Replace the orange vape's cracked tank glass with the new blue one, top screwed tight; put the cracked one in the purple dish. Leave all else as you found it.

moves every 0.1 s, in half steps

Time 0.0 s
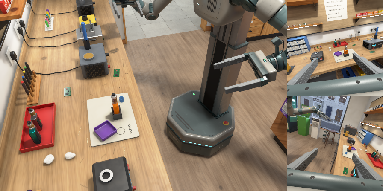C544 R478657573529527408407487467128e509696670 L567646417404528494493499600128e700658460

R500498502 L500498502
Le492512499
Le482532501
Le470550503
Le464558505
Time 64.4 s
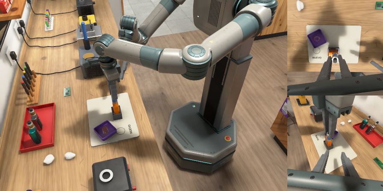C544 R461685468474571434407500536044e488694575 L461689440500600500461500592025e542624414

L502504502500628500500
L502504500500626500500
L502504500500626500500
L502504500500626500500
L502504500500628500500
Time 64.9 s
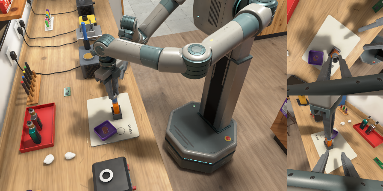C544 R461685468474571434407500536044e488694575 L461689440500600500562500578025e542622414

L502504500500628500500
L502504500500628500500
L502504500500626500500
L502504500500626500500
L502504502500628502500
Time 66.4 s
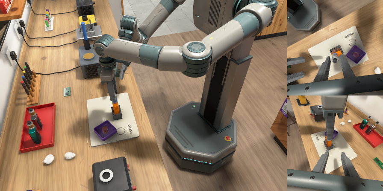C544 R461685468474571434407500536044e488694575 L461690440500600500491500400032e542621414

hold
hold
hold
hold
hold
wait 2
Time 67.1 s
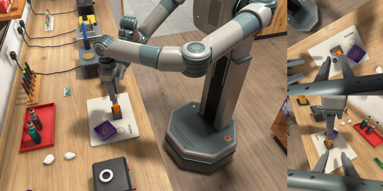C544 R461685468474571434407500536044e488694575 L461690440500600500489500401033e542621414

L502498502500454500500
L502498502500406500500
L502498500500374500500
L502498500500366500500
L504498499500364500500
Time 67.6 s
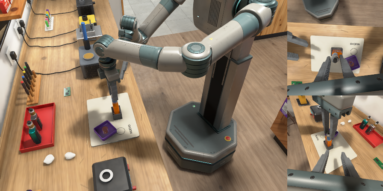C544 R461685468474571434407500536044e488694575 L461690440500600500552500414033e542621414

L504498501500364500500
L502496502500364500500
L502496502500364500500
L502496502500364500500
L502498502500364500500
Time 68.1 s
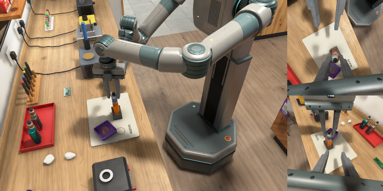C544 R461685468474571434407500536044e488694575 L461690440500600500600500502033e542622413

L502498502500364500500
L502498502500364500500
L502498502500364500500
L502498502500364500500
L502496502500364500500
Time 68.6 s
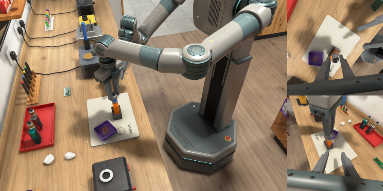C544 R461685468474571434407500536044e488694575 L461690440500600500548500588033e542623414

L502496502500364500500
L502496502500364500500
L502498502500364500500
L502498500498364500500
L502498500498364500500
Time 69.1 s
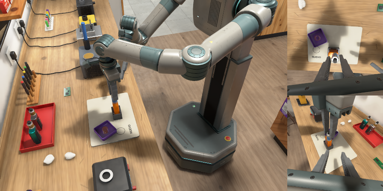C544 R461685468474571434407500536044e488694575 L461690440500600500448500585033e542624414

L502498502500364500500
L502498502500364500500
L502498502500364500500
L502498502500372500500
L504498501500410500500
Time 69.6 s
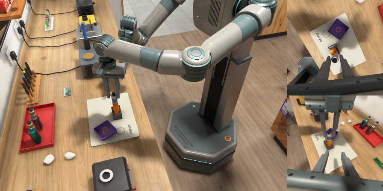C544 R461685468474571434407500536044e488694575 L461690440500600500400500499033e542626414

hold
hold
L502498502500498500483
hold
hold
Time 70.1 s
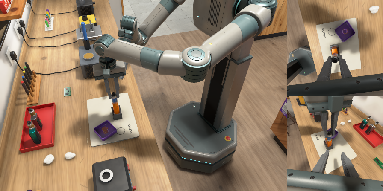C544 R461685468474571434407500536044e488694575 L461690440500600500402500479024e542626414

hold
L502498502500508500500
L502498502500546500500
L502498502500590500500
L502498502500620500500
L502498500500630500500
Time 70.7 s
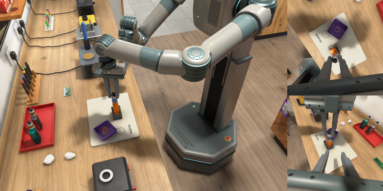C544 R461685468474571434407500536044e488694575 L461690440500600500403500523024e542625414

L502498500500634500500
L502498502500634500500
L502498502500634500500
L502498502500634500500
L502498500500634500500
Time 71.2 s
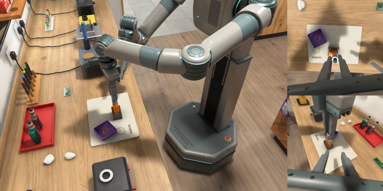C544 R461685468474571434407500536044e488694575 L461690440500600500469500595024e542624414

L504498499500634500500
L504498499500634500500
L502498502500634500500
L502498502500634500500
L502498502500634500500
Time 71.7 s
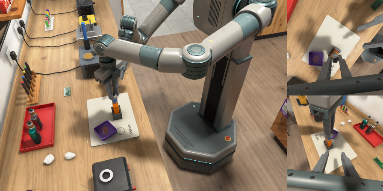C544 R461685468474571434407500536044e488694575 L461690440500600500566500575024e542622414

L502498502500634500500
L502498500500634500500
L502498500500634500500
L502498500500634500500
L502498502500634500500
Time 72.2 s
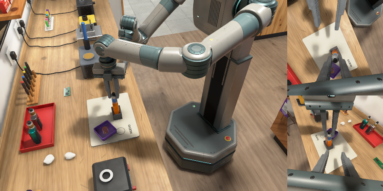C544 R461685468474571434407500536044e488694575 L461690440500600500598500482024e542621413

L502498502500634500500
L502498502500634500500
L502498502500636500500
L502498502500636500500
L502498502500628500500
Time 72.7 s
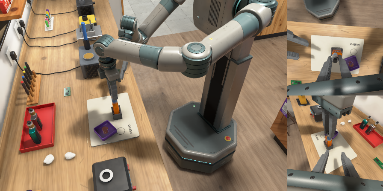C544 R461685468474571434407500536044e488694575 L461690440500600500535500406024e542621414

L502498502500596500500
L502498502500558500510
L502498502500526500509
hold
hold
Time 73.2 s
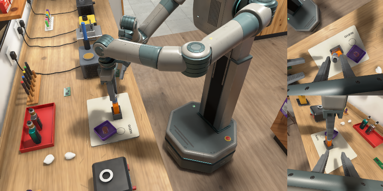C544 R461685468474571434407500536044e488694575 L461690440500600500490500401034e542620414

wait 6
L504498499
hold
hold
hold
L502498502500454500500
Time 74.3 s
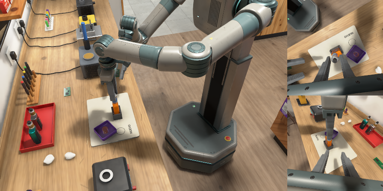C544 R461685468474571434407500536044e488694575 L461690440500600500490500401033e542620414

L502498502500408500500
L502498502500374500500
L504498499500366500500
L504498499500364500500
L502498502500364500500
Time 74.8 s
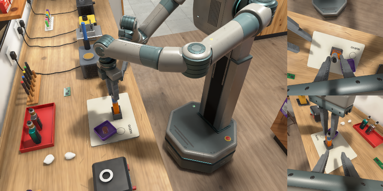C544 R461685468474571434407500536044e488694575 L461690440500600500568500427033e542621413

L502498502500364500500
L502498502500364500500
L502496502500364500500
L502496502500364500500
L502496502500364500500
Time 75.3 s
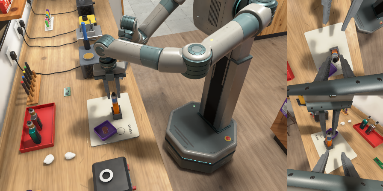C544 R461685468474571434407500536044e488694575 L461690440500600500597500523033e542622413

L502498502500364500500
L502498500500364500500
L502498500500364500500
L502498502500364500500
L502498502500364500500
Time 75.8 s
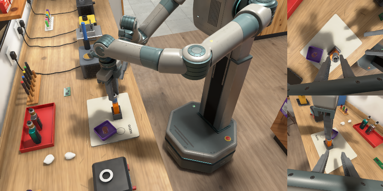C544 R461685468474571434407500536044e488694575 L461690440500600500529500596033e542623413

L502498502500364500500
L502498502500364500500
L502500502500364500500
L502498502500364498500
L502498502500364498500
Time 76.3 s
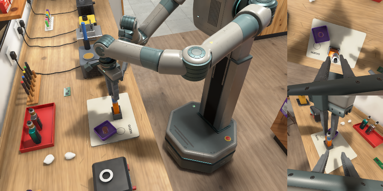C544 R461685468474571434407500536044e488694575 L461690440500600500431500573033e542625414

L502496502500364500500
L502498502498364500500
L504498501498372500500
L504498501500412500500
L502498502500456500500
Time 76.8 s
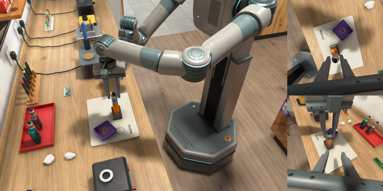C544 R461685468474571434407500536044e488694575 L461690440500600500401500485033e542626414

L502498500
L502498502500498500482
hold
L502498502
hold
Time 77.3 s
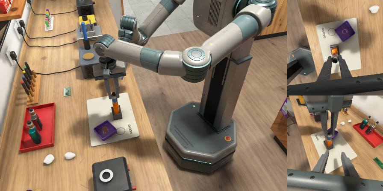C544 R461685468474571434407500536044e488694575 L461690440500600500402500479024e542626414

L502498502500508500500
L502498502500546500500
L502498502500590500500
L502498502500620500500
L502498502500630500500
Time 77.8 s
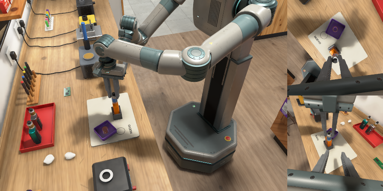C544 R461685468474571434407500536044e488694575 L461690440500600500405500532024e542625414

L504498501500632500500
L504498501500634500500
L504498499500634500500
L504498499500634500500
L502498500500634500500
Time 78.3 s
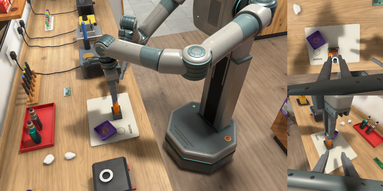C544 R461685468474571434407500536044e488694575 L461690440500600500479500598024e542624413

L502500502500634500500
L502500502500634498500
L504500501500634500500
L504500501500634500500
L504500499500634500500
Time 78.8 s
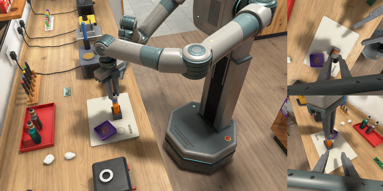C544 R461685468474571434407500536044e488694575 L461690440499600500573501568024e543623413

L504500499500634500500
L502500500500634498500
L502500500500634498500
L504500501500634500500
L504500499500634500500
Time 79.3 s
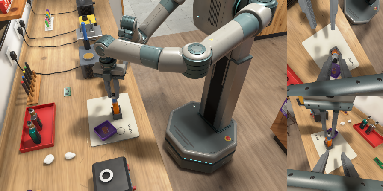C544 R461685468474571434407500536044e488694575 L461690440499600500596501472024e542622413

L504500499500636500500
L504500499498634498500
L504500499498634500500
L502500500498634500500
L502500500498628498500
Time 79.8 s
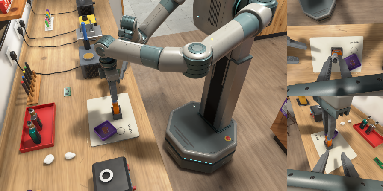C544 R461685468474571434407500536044e488694575 L461690440499600501535501406024e543621413

L502500500498596498500
L502498500498558500510
L502498500500526500509
hold
hold
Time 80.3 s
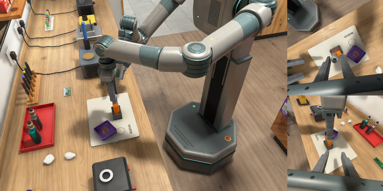C544 R461685468474571434407500536044e488694575 L461690440500600501490501401033e542621413

hold
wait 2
L502498502498458500500
L502498502498414500500
L502498502500382500500
L502498502500374500500
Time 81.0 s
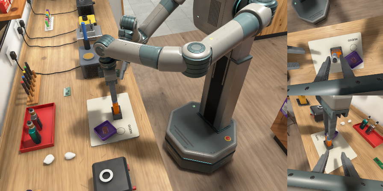C544 R461685468474571434407500536044e488694575 L461690440500600500530500405033e542621413

L504498501500372500500
L504498501500372500500
L504498501500374500500
L502498500500374500500
L502498500500374500500
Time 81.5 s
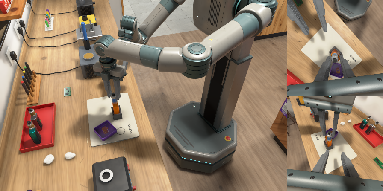C544 R461685468474571434407500536044e488694575 L461690440500600500596500472033e542621413

L502498502500372500500
L502498502500372502500
L502498502500372502500
L502498500500374500500
L502498502500374500500
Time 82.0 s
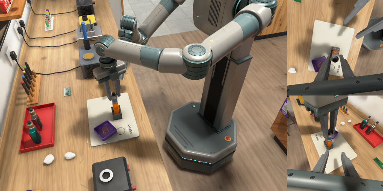C544 R461685468474571434407500536044e488694575 L461690440500600500577500564033e542623413

L502498502500374500500
L502498502500372500500
L502498502500372500500
L502498502500372500500
L502498502500374500500
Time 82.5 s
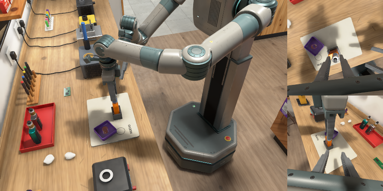C544 R461685468474571434407500536044e488694575 L461690440500600500489500599033e542624414

L502498502500374500500
L502498502500374500500
L502498502500372500500
L502498502500372500500
L502498502500372500500
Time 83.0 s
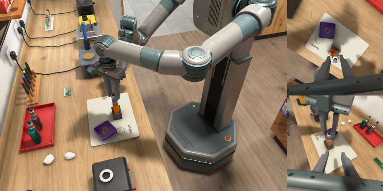C544 R461685468474571434407500536044e488694575 L461690440500600500412500547033e542625414

L502498502500374498500
L502498502500374498500
L502498500500374500500
L502498500498380500500
L504498499500416500500
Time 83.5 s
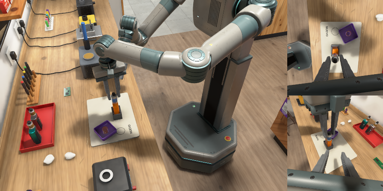C544 R461685468474571434407500536044e488694575 L461690440500600500411500454033e542627414

L504498501500458500500
L502498502
L502498502500498500482
hold
hold
